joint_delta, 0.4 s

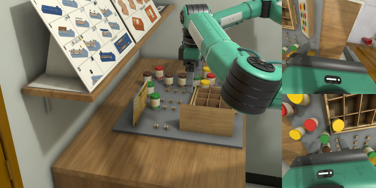R joints 102 59 -106 106 -86 82 -134, 567 -332 125, 1 0 -100, 0 100 0, 60. L joints 107 39 -89 105 -74 98 -112, 542 154 280, 0 0 -100, 0 100 0, 110. Torso joints 640. Base. Camera 425 1141 723, 25 -86 -44, -96 -27 -2

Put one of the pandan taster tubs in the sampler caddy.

R479503498454493486453500 L500500500501500500500500 B500500500
